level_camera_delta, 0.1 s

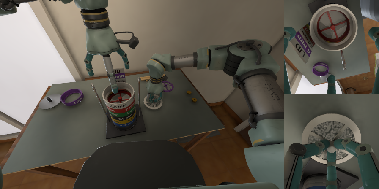R 67 479 403, 0 100 0, 24 0 -97, 9, tips 0 -13 145, 11 7 146, -11 6 146. L -109 221 301, 0 100 0, 34 0 -94, 138, tips 0 77 147, 66 -38 147, -66 -38 147. Base. Head -3 47. Camera 538, 0 73 68, 100 0 0

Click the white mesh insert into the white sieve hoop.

R500439500500500500499t500518489i475485482m525486482 L457487519500493500499t500500500i500500500m500500500 B500500500
